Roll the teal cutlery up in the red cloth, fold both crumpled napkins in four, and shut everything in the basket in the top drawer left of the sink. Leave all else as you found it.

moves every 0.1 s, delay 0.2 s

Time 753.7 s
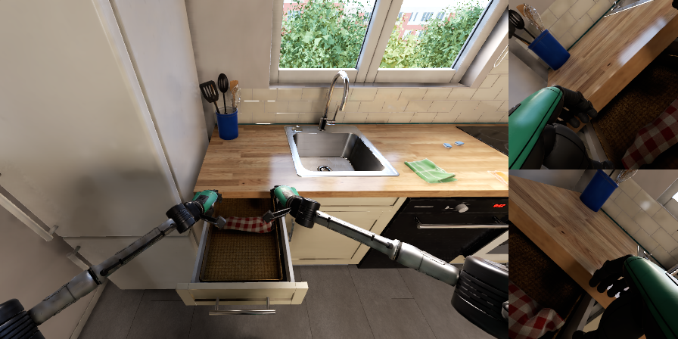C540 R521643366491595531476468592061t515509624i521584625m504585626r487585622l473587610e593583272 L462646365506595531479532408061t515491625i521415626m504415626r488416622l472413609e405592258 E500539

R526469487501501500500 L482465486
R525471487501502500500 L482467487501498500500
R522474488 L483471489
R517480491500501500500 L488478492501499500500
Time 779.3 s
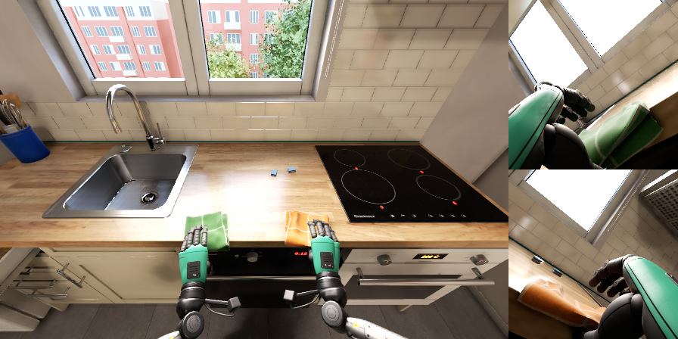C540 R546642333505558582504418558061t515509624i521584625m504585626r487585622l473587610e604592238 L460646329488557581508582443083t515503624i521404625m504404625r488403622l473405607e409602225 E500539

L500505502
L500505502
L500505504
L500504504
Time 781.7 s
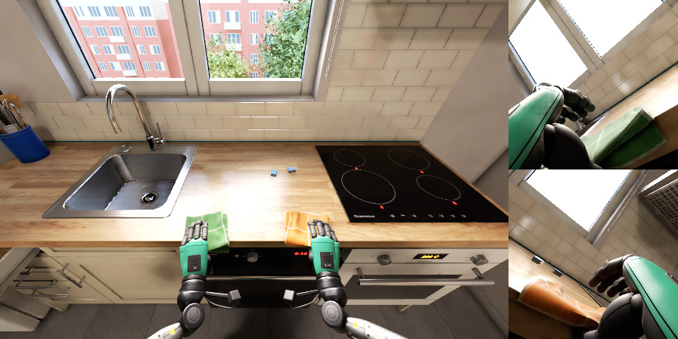C540 R546642333505558582504418558061t515509624i521584625m504585626r487585622l473587610e604592238 L460643332488558581508582443083t515503624i521404625m504404625r488403622l473405607e409602227 E500539

L500494498
L500493499
L500493499
L499494499
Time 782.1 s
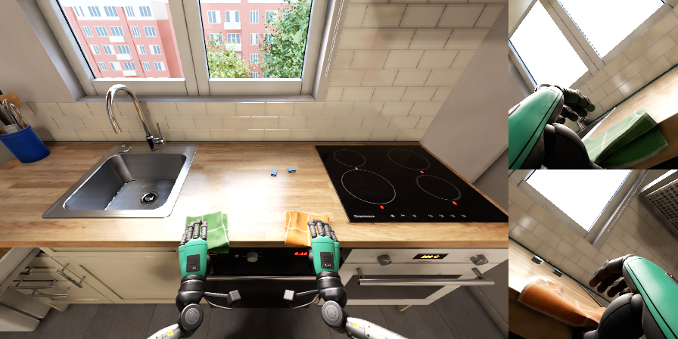C540 R546642333505558582504418558061t515509624i521584625m504585626r487585622l473587610e604592238 L460641332489558581508582443083t515503624i521404625m504404625r488403622l473405607e408601226 E500539

hold
L500499500
hold
hold
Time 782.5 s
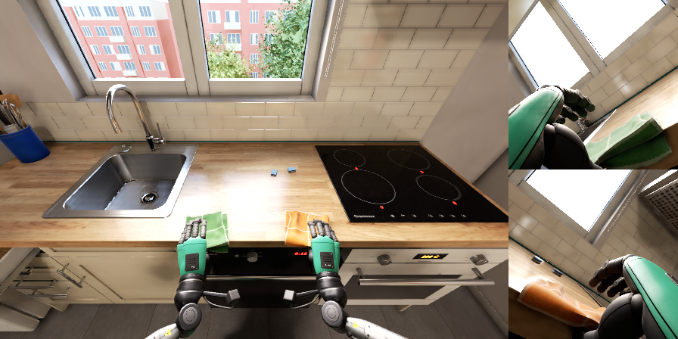C540 R546642333505558582504418558061t515509624i521584625m504585626r487585622l473587610e604592238 L460639331488558581508582443083t515503624i521404625m504404625r488403622l473405607e407601225 E500539

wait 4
Rt500504500i500496500m500496500r500496500l500497500 L501500500t500496500i500504500m500504500r500503500l499504502
Rt500506500i500495500m500495500r500495500l500496500 Lt500495500i500505500m500505500r500504500l499505502
Ri500495500m500495500r500495500 Li500505500m500505500l499505502
Rt500505500i500495500m500495500r500495500l499497499 Lt500496500i500505500m500505500r500504500l500505500
Rt500504500i500495500m500494500r500495500l499497500 Lt500496500i500505500m500505500r500504500
Rt500504500i500495500m500494500r500495500l500496500 Lt500496500i500505500m500505500r500504500l500503500
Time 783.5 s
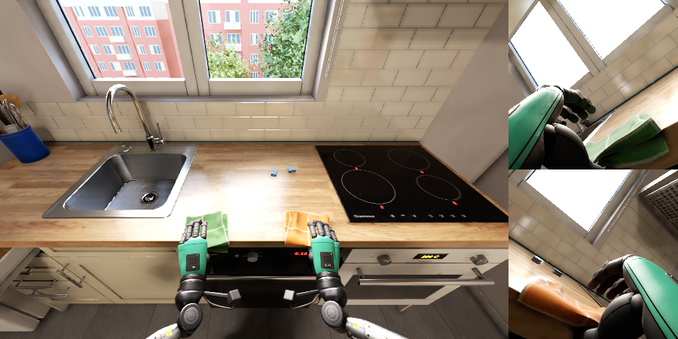C540 R546642333505558582504418558051t515513624i521580625m504580626r487580622l473583610e604592238 L460639331488557581508582443074t515498625i521409625m504409625r488407622l472411609e407601225 E500539

Rt500504500i500495500m500494500r500495500l500495500 Lt500496500i500505500m500505500r500504500l500505500
Rt500504500i500496500m500494500r500495500 Lt500496500i500505500m500505500r500504500
Rt500504500i500496500m499494500r500495500l500496500 Lt500496500i500505500m500505500r500504500l500504500
Rt500504500i500496500m499494500r500495500l500495500 Lt500496500i500505500m500505500r500504500l500504500
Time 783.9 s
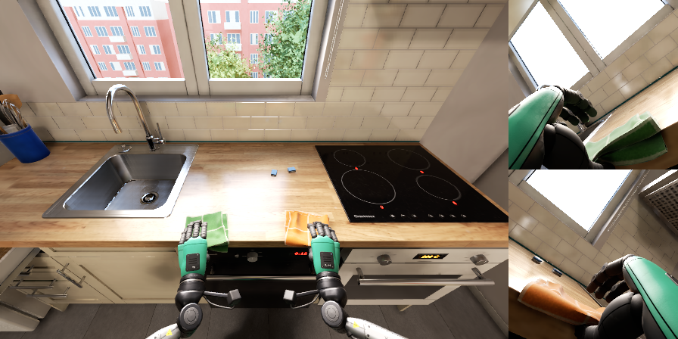C540 R546642333505558582504418558040t515518624i521574625m505573626r487574622l473578609e604592238 L460639331488557581508582443064t515494624i521415625m504415625r488412622l473416609e407601225 E500539

Rt500499500i500496500m500494500r500495500l500495500 Lt500496500i501505500m500505500r500505500l500504500
Ri500496500m500494500r500495500l500495500 Lt500496500i501505500m500505500r500505500l500504500
Ri500496500m500494500r500495500l500495500 Lt500496500i500505500m500505500r500505500l499504500
Ri500496500m500494500r500495500l500495500 Lt500495500i500505500m500505500r500505500l499504500
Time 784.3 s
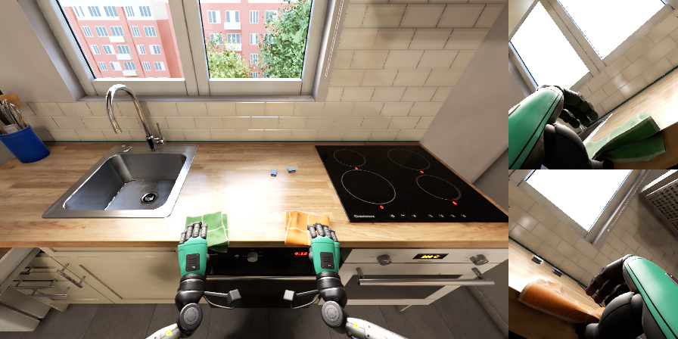C540 R546642333505558581504418558031t515520625i521568625m504565626r487568622l473572609e604592238 L460639331488557581508582443053t515489624i521421625m504421625r488417622l473422609e407601225 E500539

Ri500496500m500494499r500495500l500495500 Lt500495500i500505500m500505500r500505500l500504500
Ri500496500m500494499r500495500l500495500 Lt500495500i500505500m500505500r500505500l500505500
Ri500495500m500494500r500495500l500495500 Lt500495500i500505500m500505500r500506500l500505500
Ri500495500m500495500r500495500l500495500 Lt500495500i500505500m500505500r500506500l500505500
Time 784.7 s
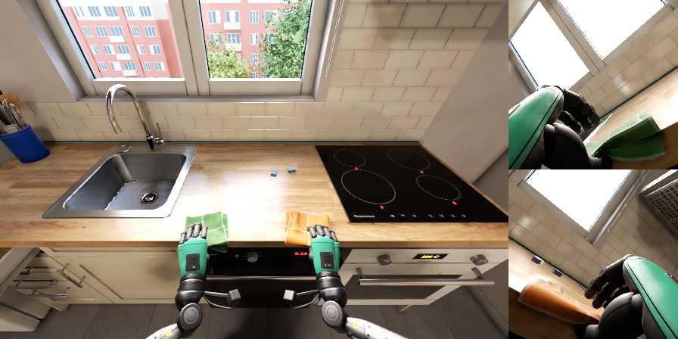C540 R546642333505558582504418558027t515519625i521563625m504558626r487562622l473566609e604592238 L460639331488557581508582443041t515484625i521428625m504428625r488423622l472427609e407601225 E500539

Ri500495500m500495500r500495500l500495500 Lt500495500i500505500m500505500r500506500l500505500
Ri500495500m500495500r500495500l500495500 Lt500495500i500505500m500505500r500506500l500505500
Ri500495500m500495500r500495500l500495500 Lt500495500i500505500m500505500r500506500l500506500
Ri500495500m500497500r500494500l500495500 Lt500495500i500505500m500505500r500506500l500506500
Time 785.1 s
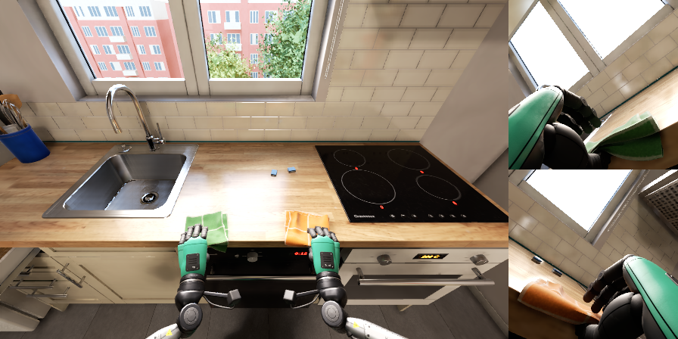C540 R546642333505558582504418558021t515519625i521558625m504552625r487556622l473561609e604592238 L460639331488557581508582443031t515479625i521433625m504433625r488430622l472433609e407601225 E500539

Ri500495500r500495500l500495500 Lt500494500i500505500m500505500r500506500l500506500
Ri500494499l500495500 Lt500494500i500505500m500505500r500506500l500506500
Rt500508499i500498499l500495500 Lt500494500i500505500m499505500r500506499l500506500
Rt501517498i499495498m501497499 Lt500494500i500506500m499505500r500506499l500506500
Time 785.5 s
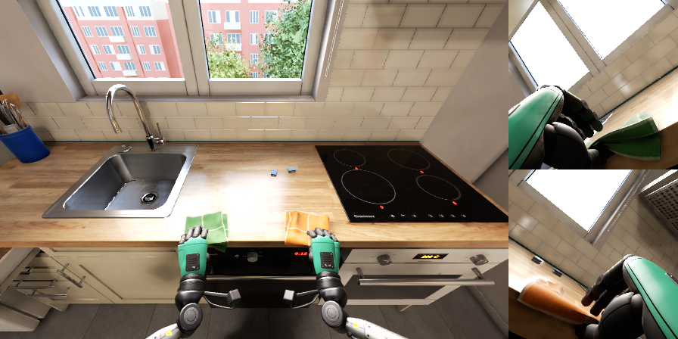C540 R546642333505558582504418558015t515519625i521552626m504546625r487549622l473553609e604592238 L460639331488557581508582443017t515472625i521440626m504440625r488438622l472441609e407601225 E500539

Rt501515498 Lt500494500i500506500m500505500r500505500l500506500
Rm500498499 Lt500494500i500506500m500506500r500504500
L500500501t500494500i500506499m500506500r500505500
Ri500499500 Lt500493499i500506498m500506499r500505500
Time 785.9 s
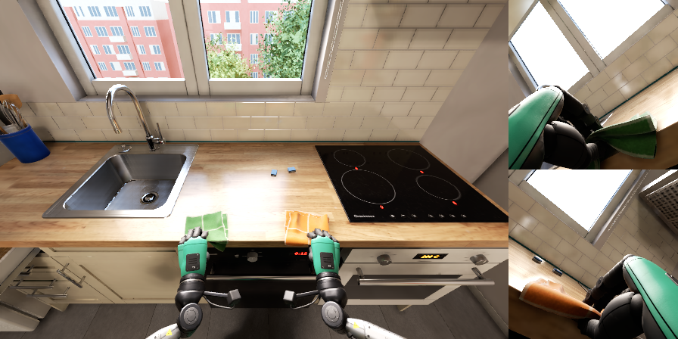C540 R546642333505558581503419558003t515527624i520546624m505545625r487547622l473549609e604592238 L460639331488557581508582443003t515465625i521447626m504446626r488446621l472448610e407601225 E500539

R500498503 L500501501i499504499m500502499r500505500
Lt501484495i499509497m501505497
Rt501508499 L500501501t502476491i498514494m501507496
R501498504i500499500 L500501501t503471488i498516493m501509495
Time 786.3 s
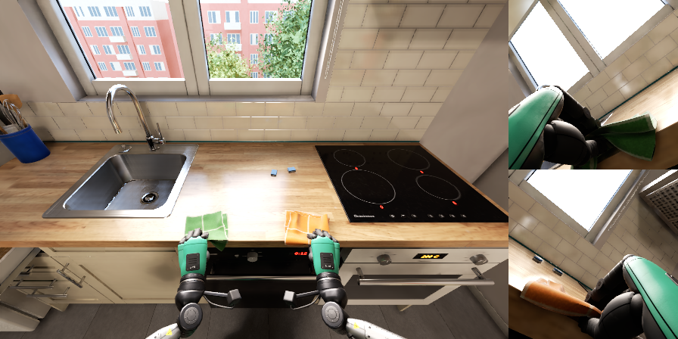C540 R546642333505558581503419558002t515528624i520545624m504544625r487547622l473549609e604592238 L460639332488557581508582443000t515464626i522448626m503450627r488451622l472451610e407601226 E500539

hold
Rt501509498i500499499 L500502500
R500498505 L500502501
Ri500499500
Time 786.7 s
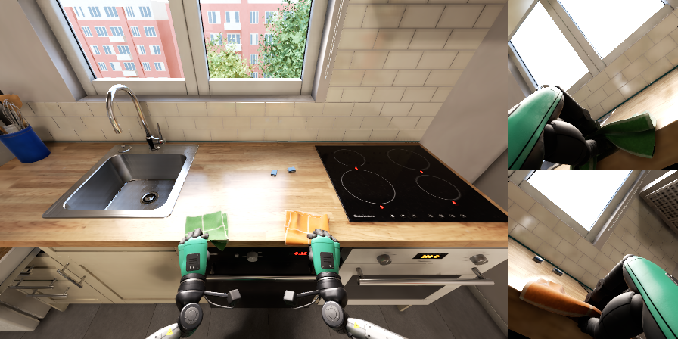C540 R546642333504558581503419558002t515527625i520544624m504544624r487547622l473549609e604592238 L460639332488557581508582443000t515464626i521450626m503450626r488452622l472451610e408601226 E500539

L500501501
R501498505 L500502501500501500500
R501498505502500500500
R501498506
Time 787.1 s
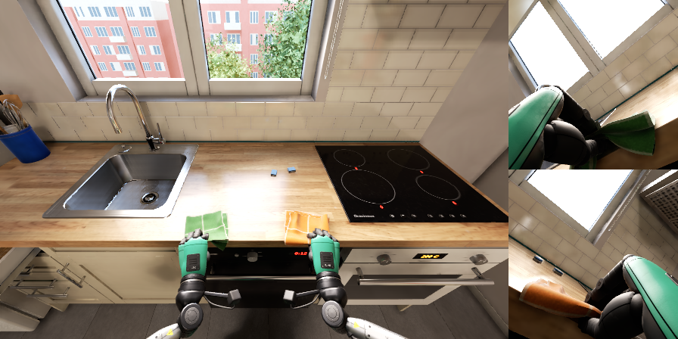C540 R546642333504559581503419558002t515527625i520544623m504544624r487547622l473549609e604592238 L460640332488557581508582443000t515464626i521450626m503450626r488452622l472451610e408601226 E500539

L500502501
R501498506
L500502502
R501498507
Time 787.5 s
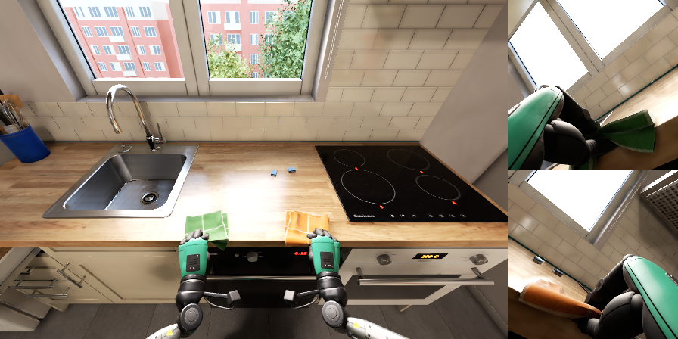C540 R546642334504558581503419558002t514526625i520543623m504544624r487547622l473549609e604592239 L460640332489557581507582443000t515464626i521450626m503450626r488452622l472451610e408601226 E500539

hold
L500501501
hold
hold
hold
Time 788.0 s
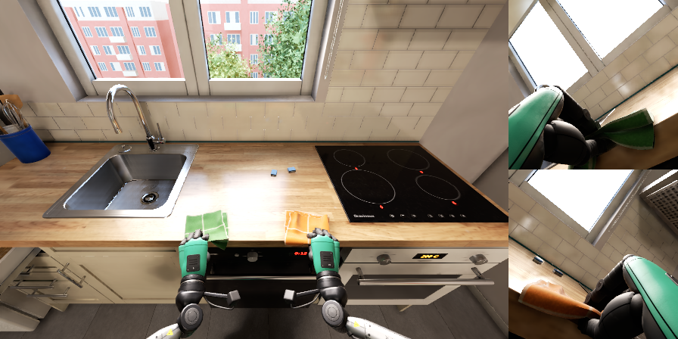C540 R546642334504558581503419558003t514526625i520543623m504544624r487547622l473549609e604592239 L460641332489557581507582443000t515464626i521450626m503450626r488452622l472451610e408601227 E500539

hold
hold
hold
hold
hold
L500501503
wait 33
R501498502
R501496499
R501492498
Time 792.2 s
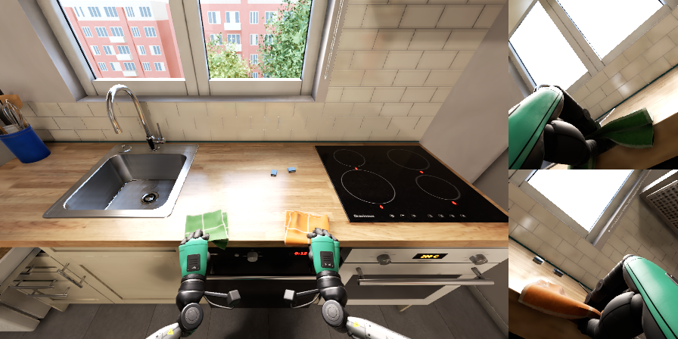C540 R546642334504558581503419558003t514526625i520543623m504544624r487547622l473549609e604592239 L460641332489557581507582443000t515464626i521450626m503450626r488452622l472451610e408601227 E500539

R500490498t501508498i500498499
Rt501509498i500497499
R500497499t501510498i500496499
Rt501511497i499495498
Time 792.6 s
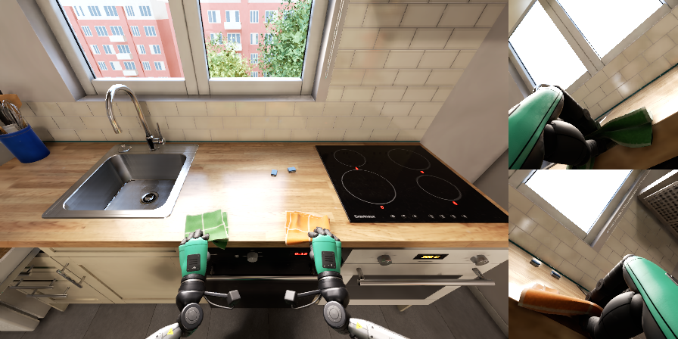C540 R546639332504557582503418557000t515530624i521545624m504545625r487547622l473549609e605591237 L460641332489557581507582443000t515464626i521450626m503450626r488452622l472451610e408601226 E500539

Rt501512497i499494498m501498499
Rt501514496i499494497m501497498
Rt501515496i499493497
Rt501516495m500496498
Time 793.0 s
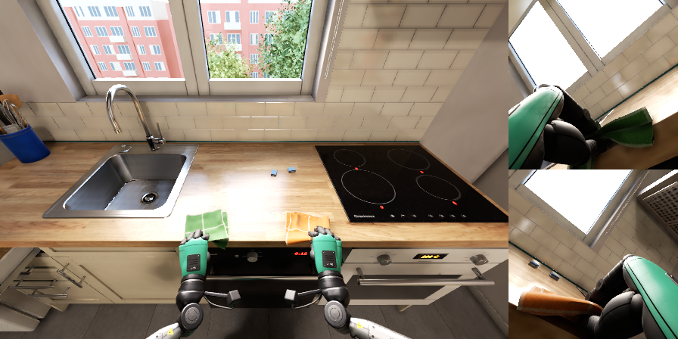C540 R546638333504557582503418557000t515531624i521546624m504546625r487547622l473549609e606591237 L460641332489557581507582443000t515464626i521450626m503450626r488452622l472451610e408601226 E500539

Rt501516495i499491497
Rt502517494i499491496m500495497
Rt502519494i499491496
Rt502521493i498491496
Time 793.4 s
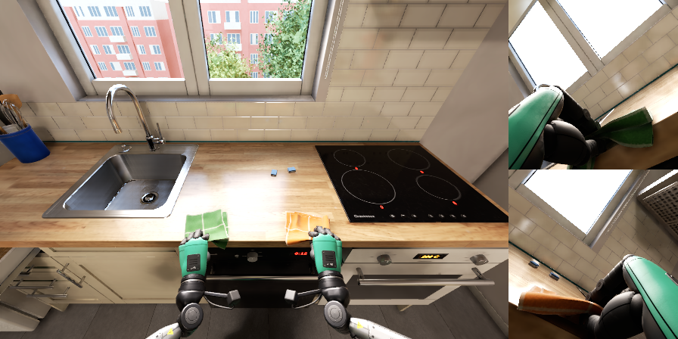C540 R546638333504557582503418557000t515531624i521546624m504546625r487547622l473549609e606591237 L460641332489557581507582443000t515464626i521450626m503450626r488452622l472451610e408601226 E500539

Rt502522492i499490495m501495497
Rt503523492m501494497
Rt503522492i502489495
hold
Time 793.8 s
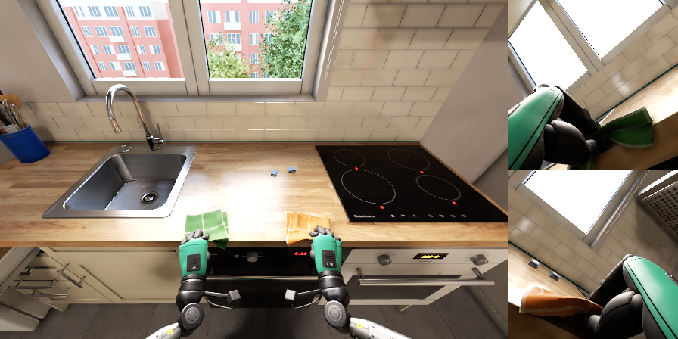C540 R546638333504557582503418557000t514531624i517546624m504546625r487547622l473549609e606591237 L460641332489557581507582443000t515464626i521450626m503450626r488452622l472451610e408601226 E500539

hold
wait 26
R500497501499500500500 L500497501
R500494502498500500500 L500493501499500499500
R500489503497499500500 L499488502497500499500
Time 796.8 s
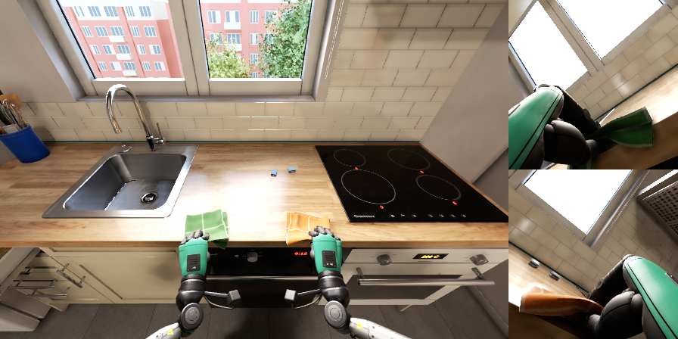C540 R546638333504557582503418557000t515532624i520546624m504546625r487547622l473549609e606591237 L460641332489557581507582443000t515464626i521450626m503450626r488452622l472451610e408601226 E500539

R500485504496499500500e509490505 L499483503496500500500
R501482506495499500500 L499479505495501500500
R500481508494499500500 L499478506495501499500
R500479510494498500500 L499477509494502499500e488492506
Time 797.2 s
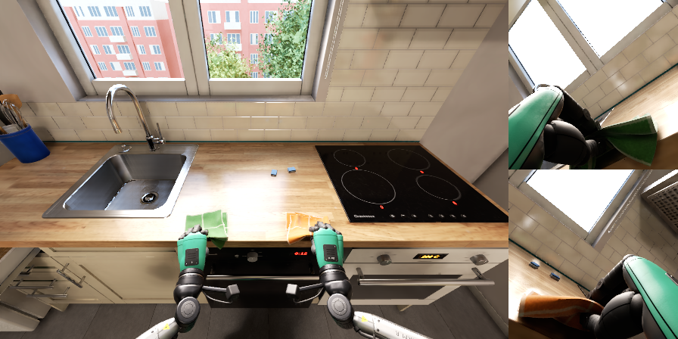C540 R546634334504561579503421561000t515532624i520546624m504546625r487547622l473549609e608589238 L460636333490561579508579440000t515464626i521450626m503450626r488452622l472451610e406600226 E500539

R499476512493497500500 L498475511493503499500
R499473514492496500500 L498474514492505500500
R499472515491495500500 L498475515491505500500
R499472516491495500500 L498474517491506500500
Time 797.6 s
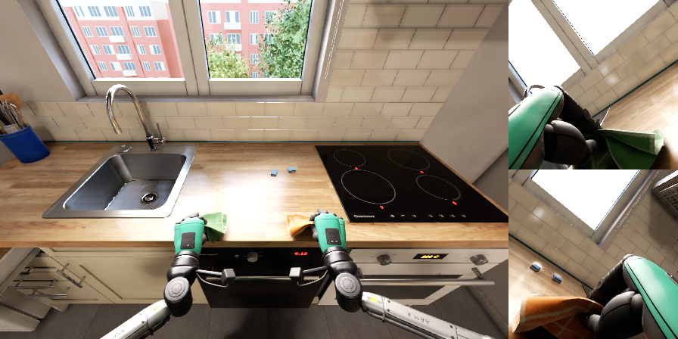C540 R546625338501568573501427568000t515532624i520546624m504546625r487547622l473549609e612584240 L459627337493568573507573432000t515464626i521450626m503450626r488452622l472451610e402598228 E500539

R499472516491495499500 L497474516491506499500
R498472516490495499500 L497473516490507500500
R497472515490494499500 L497473515490508500500
R497473514490494499500 L497473514490508500500
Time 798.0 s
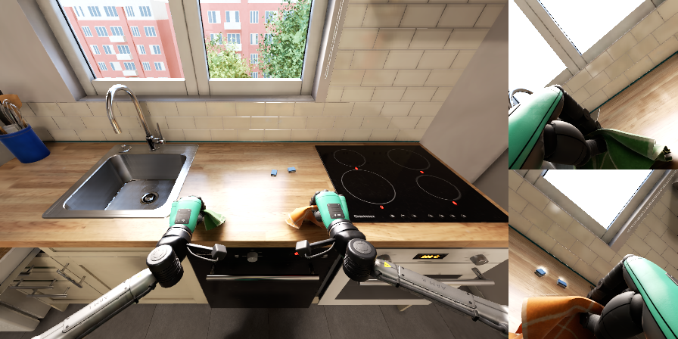C540 R545614344497577564495436577000t515532624i520547624m504546625r487547622l473549609e616577245 L459617343499577564501564423000t515464626i521450626m503450626r488452622l472451610e396593234 E500539

R497475512491494499500 L498475513490507500500
R498481509493495500500 L498481510492506500500
R499487506495497500500 L499488506495504500500
R500494503497499500500 L499494502498502500500
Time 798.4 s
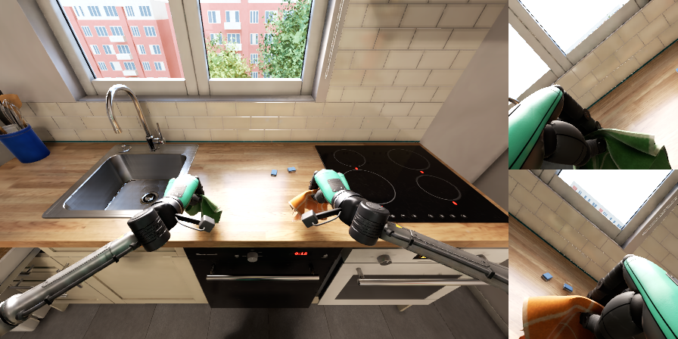C540 R544604349494585553488447584000t515532624i520547624m504546625r487547622l473549609e618571251 L458607348505585553492553416000t515464626i521450626m503450626r488453622l472451610e391585243 E500539

R500497500
L500499500
hold
hold
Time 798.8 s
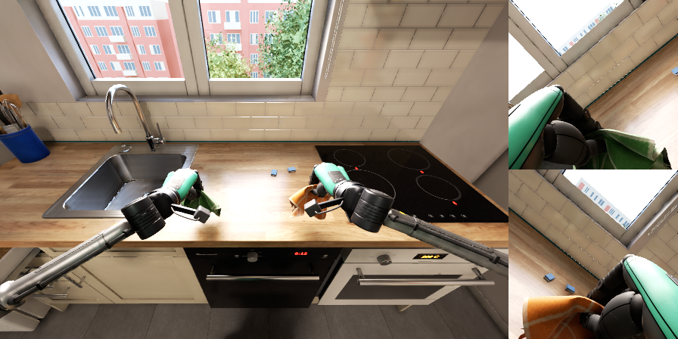C540 R543602350493587549486450586000t515532624i520547624m504546625r487547622l473549609e618568253 L458605349506586550490551414000t515464626i521450626m503450626r488453622l472451610e389581246 E500539

hold
hold
hold
hold
